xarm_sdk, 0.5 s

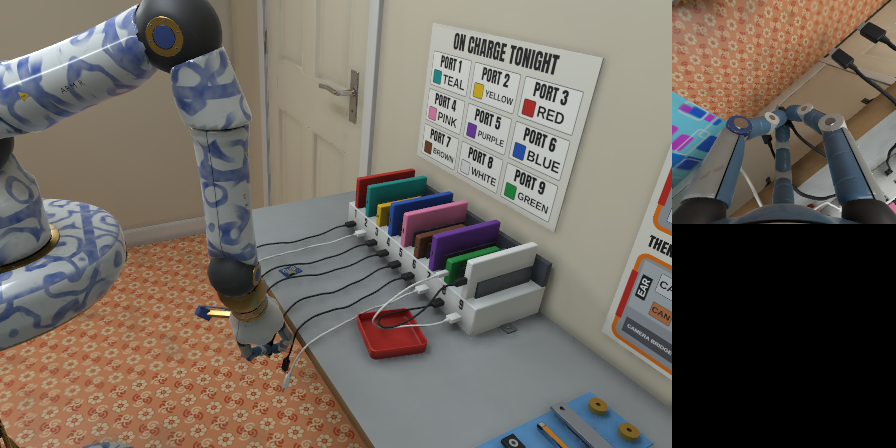R 430 -116 731, 29 29 -91, 85 36 39, 4, tips 0 -5 145, 11 4 147, -12 5 147. Base. Camera 198 -784 1367, 42 77 -47, 89 -46 4
arm.set_servo_cartesian([430.1, -116.0, 730.6, 157.0, -8.3, 116.7])
arm.set_gripper_position(24)
arm.move_thumb(0.0, -4.9, 144.7)
arm.move_index(11.2, 4.1, 146.6)
arm.move_middle(-12.1, 4.9, 146.5)
base.move(0.0, 0.0, 0.0)

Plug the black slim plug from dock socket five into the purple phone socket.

arm.set_servo_cartesian([432.4, -117.6, 789.2, 168.2, -3.2, 109.9])
arm.set_gripper_position(0)
arm.move_thumb(0.0, 1.9, 141.0)
arm.move_index(-3.2, -2.2, 138.8)
arm.move_middle(2.1, -0.6, 138.8)
